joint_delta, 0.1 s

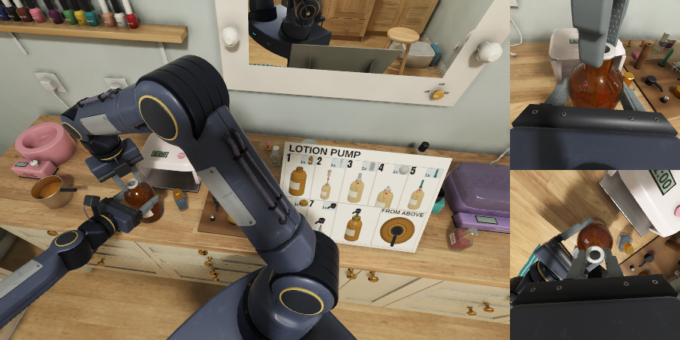R joints -29 49 -16 75 -7 63 21, 545 -61 180, 0 0 -100, 0 -100 0, 32. L joints 33 81 53 99 0 -1 -95, 549 -67 103, 40 -85 -34, -91 -42 0, 78. Torso joints 583. Base. Head -42 53. Camera 29 -49 749, 45 -41 -80, -67 -74 0

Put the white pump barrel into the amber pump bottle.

R500501500500501500500515 L500500500500500500500494 B500500500
